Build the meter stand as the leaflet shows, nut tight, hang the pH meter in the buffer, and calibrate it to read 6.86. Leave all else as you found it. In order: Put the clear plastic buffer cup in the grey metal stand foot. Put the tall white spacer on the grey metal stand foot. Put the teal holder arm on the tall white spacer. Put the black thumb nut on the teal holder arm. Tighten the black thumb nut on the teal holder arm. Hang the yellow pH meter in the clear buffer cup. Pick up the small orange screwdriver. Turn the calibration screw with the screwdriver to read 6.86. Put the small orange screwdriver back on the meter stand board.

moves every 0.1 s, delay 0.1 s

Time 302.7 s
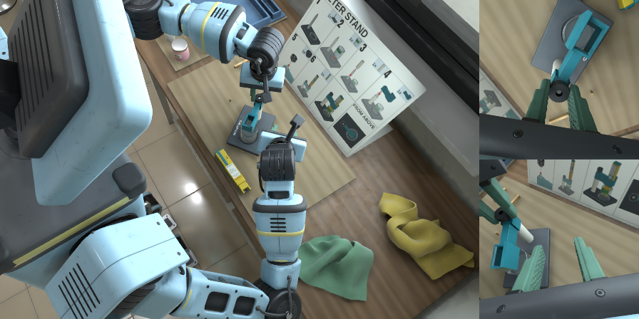C569 R534705351517567572597500476040e523699241 L519707378501600499403501523025e445655404

L500500500500552499500
L500500500500552499500
L500500500500552499500
L500500500500552500500
L500500500500551500500
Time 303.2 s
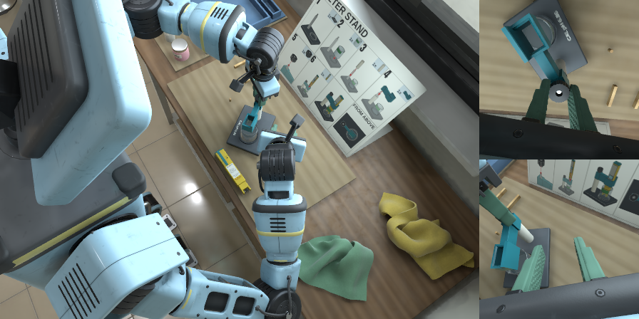C569 R534705351517567572597500476040e523699241 L519707378501600499476501597025e445654403

L500500500500534499500
L500500500500513500500
hold
hold
L500500500500500500510
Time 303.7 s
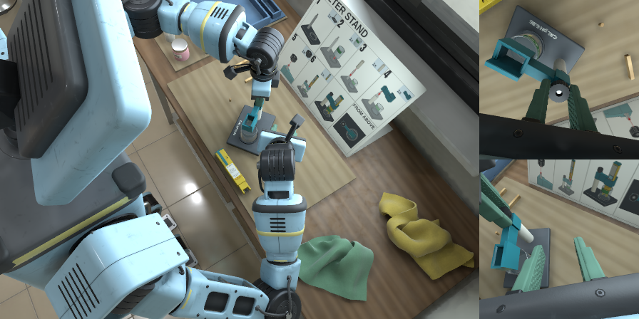C569 R534705351517567572597500476040e523699241 L519707378501600499507501600025e445654404

hold
hold
hold
L500500500500498500500
L500500500500482500500
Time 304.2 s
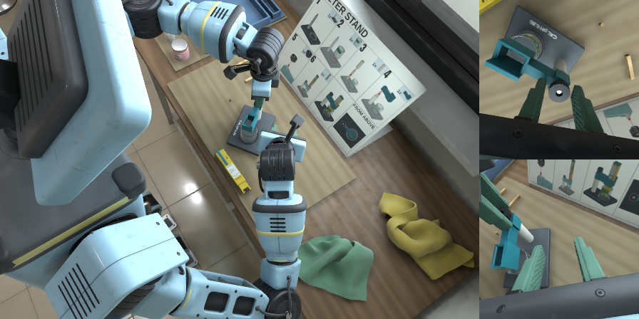C569 R534705351517567572597500476040e523699241 L519707378501600499506501600035e445654404

L500500500500461500500
L499501500500451500500
L500501500500448500500
L500500500500447500500
L500499500499448500500
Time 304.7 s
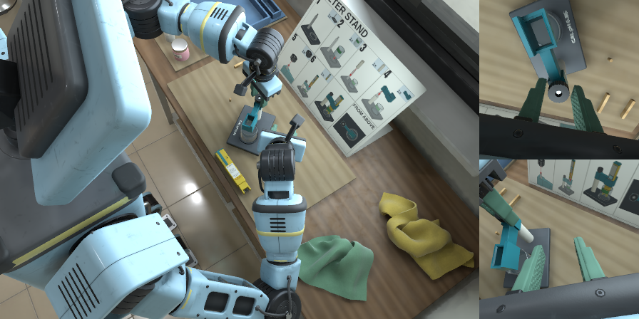C569 R534705351517567572597500476040e523699241 L518707378501600500427501568035e445654404

L500500500499449500500
L500500500500448501500
L500500500500448501500
L500500500500448500500
L500500500500448500500
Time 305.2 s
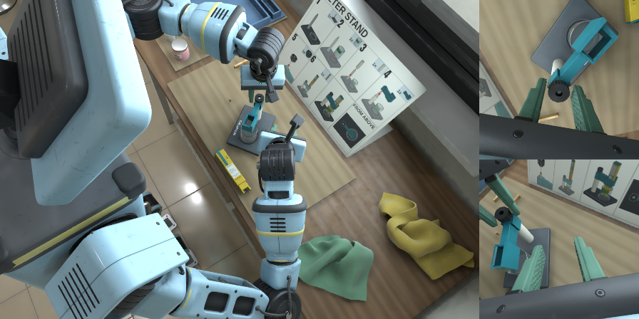C569 R534705351517567572597500476040e523699241 L518707378501600499403501476035e445655403

L500500500500447500500
L500500500500448500500
L500500500500448500500e500506500
L500500500500448500500
L500500500500448500500
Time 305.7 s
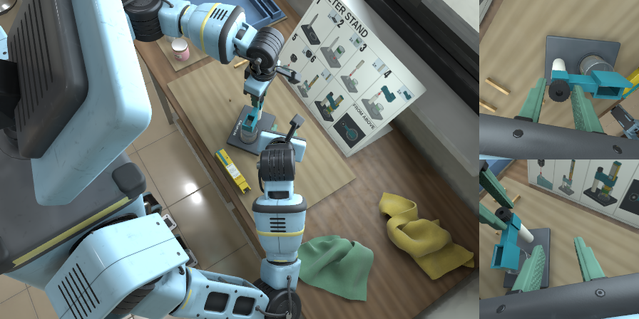C569 R534705351517567572597500476040e523699241 L518707378501600499468499405035e445657403

L500499500500448500500
L500500500500448500500
L500500500500448500500
L500500500499448501500
L500500500499448501500
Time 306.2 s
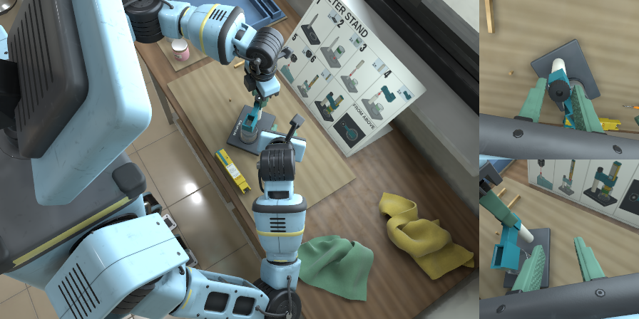C569 R534705351517567572597500476040e523699241 L518707378501600498563498422035e445658403

L500501500500448500500
L500500500500448500500
L500500500500448500500
L500500500500448501500
L500500499500448501500
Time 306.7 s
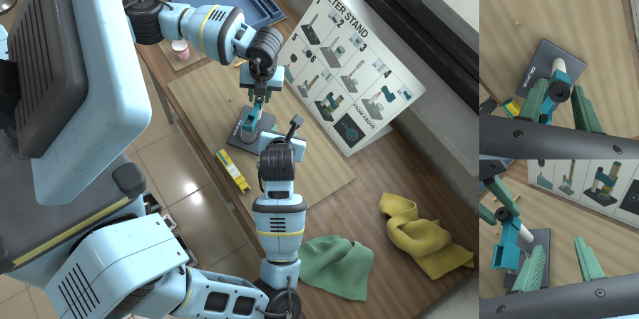C569 R534705351517567572597500476040e523699241 L518707378502600499599499510035e445659403

L500500500500448500500
L500500500500449500500
L500500500500466500500
L500500500500487500500
hold
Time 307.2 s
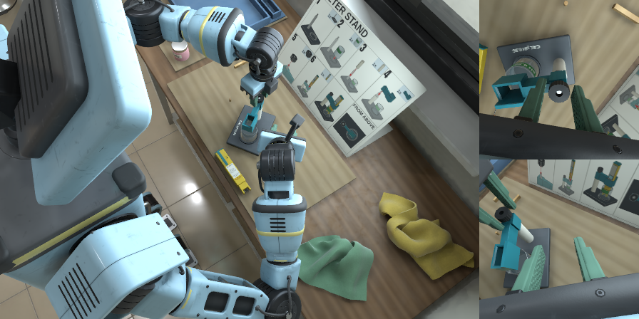C569 R534705351517567572597500476040e523699241 L518707378502600499568499573035e445661403

L500500500500500500465
hold
hold
hold
L500500500500502500500
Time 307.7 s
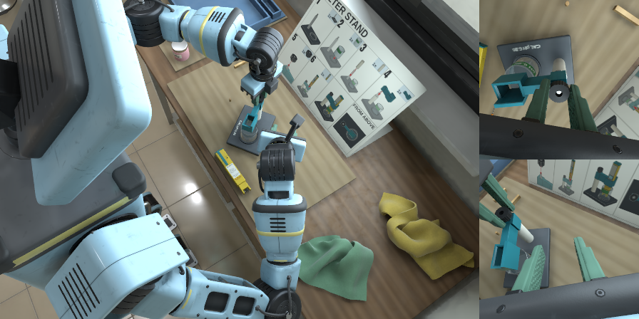C569 R534705351517567572597500476040e523699241 L518707378502600499568499573025e445661403

L500500500500518500500
L500500500500539500500
L500500500500550500500
L500500499500552500500
L500500499500552500500
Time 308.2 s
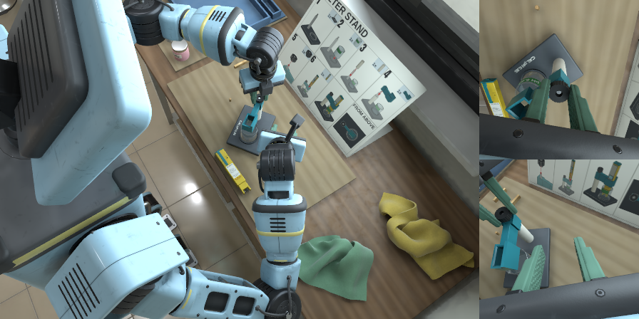C569 R534705351517567572597500476040e523699241 L518707378502600499599499512025e445659403

L500500499500552500500
L500500499500552499500
L500500500500553499500
L499501500500552499500
L499501500500552499500
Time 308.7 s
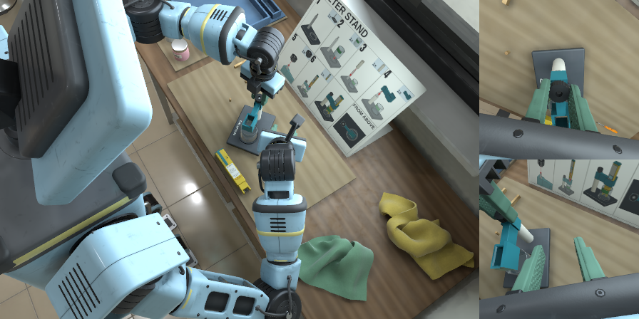C569 R534705351517567572597500476040e523699241 L519707378501600499571498430025e445658403

L499501500500552500500
L499501500500552500500
L499501500500552500500
L499501500500552500500
L499501500500552500500
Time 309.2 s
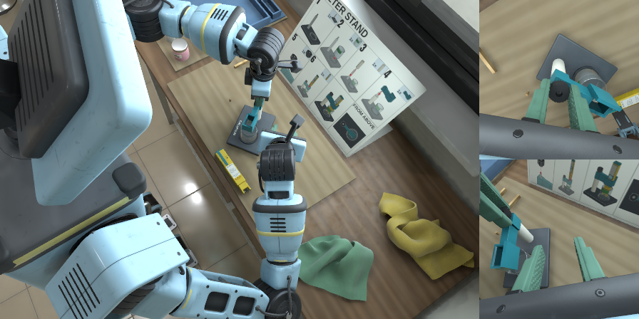C569 R534705351517567572597500476040e523699241 L519707378501600499470499405025e445656403

L499501500500552500500
L499501500500552499500
L499501501500552499500
L499501501500552500500
L499501501500552500500
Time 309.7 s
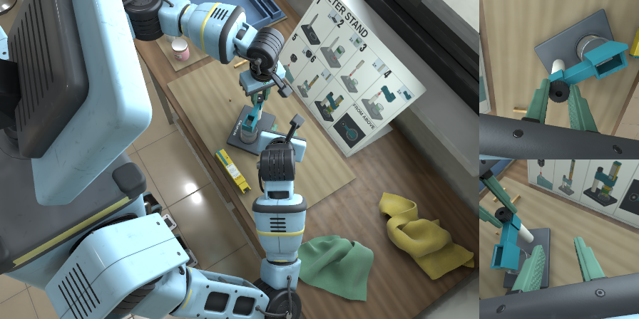C569 R534705351517567572597500476040e523699241 L519707378501600499403501474025e445655403

L499501501500552500500
L500501501501552499500
L500501501500552499500
L500501501500552500500
L500501501500552500500
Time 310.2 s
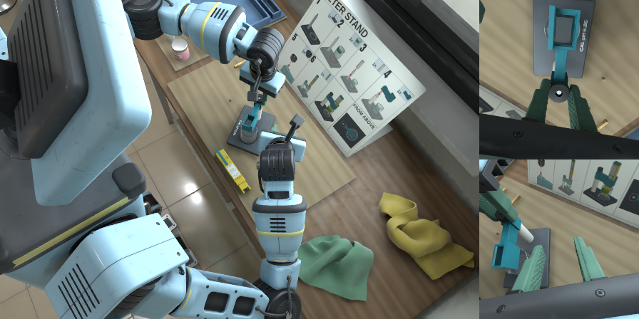C569 R534705351517567572597500476040e523699241 L518707378501600499426501567025e445654403

L500501501500552499500
L500501501500552499500
L500501500500551500500
L500501500500535500500
hold
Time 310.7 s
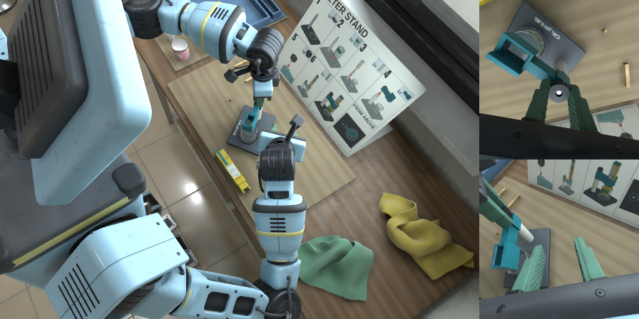C569 R534705351517567572597500476040e523699241 L518707378501600499502501600025e445654404

L500501500500502500500
hold
L500501500500500500510
L500501500500500500509
L500500500
hold
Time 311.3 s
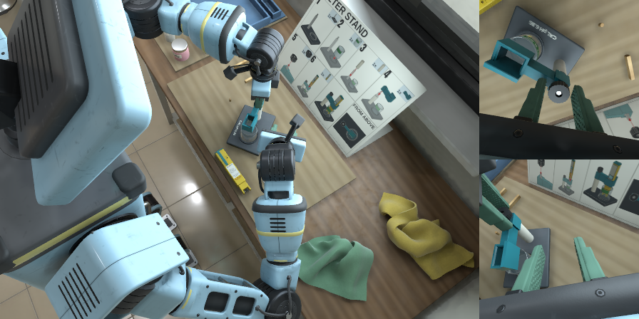C569 R534705351517567572597500476040e523699241 L518708378501600499508501600034e445654404

L500499500500498500500
L500500500500482500500
L500500500500461500500
L500501500500450500500
L500500500500448500500
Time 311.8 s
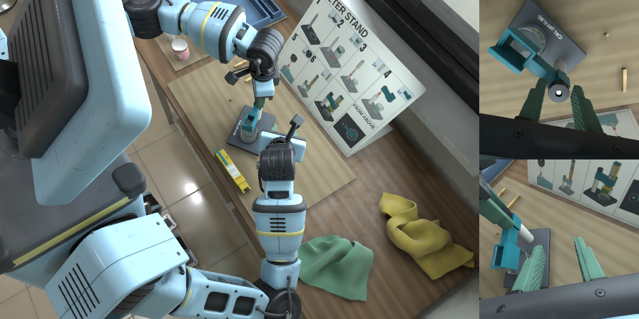C569 R534705351517567572597500476040e523699241 L518707378501600499478501598034e445654404

L500500500500448500500
L500500500500448500500
L500500500499448500500
L500500500499448500500
L500500500500447500500
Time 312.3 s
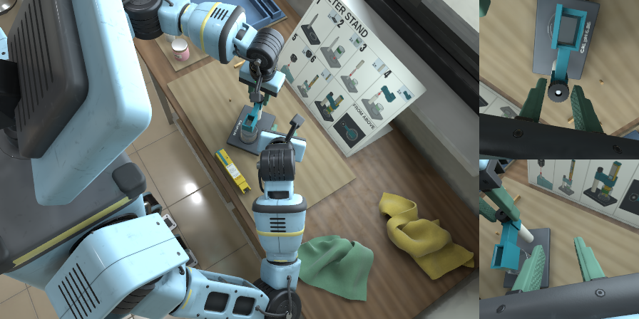C569 R534705351517567572597500476040e523699241 L518708378501600499403501525034e445655404

L500500500500447500500
L500500499500448500500
L500500500500448501500
L500500500500449500500
L500500500500448500500
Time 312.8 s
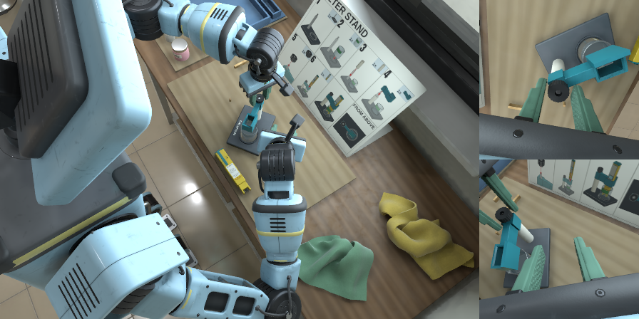C569 R534705351517567572597500476040e523699241 L518707378501600499427500432034e445655404

L500500500500447500500
L500500500500448500500
L500500500499448500500
L500500500499448500500e500506499
L500501500500448501500
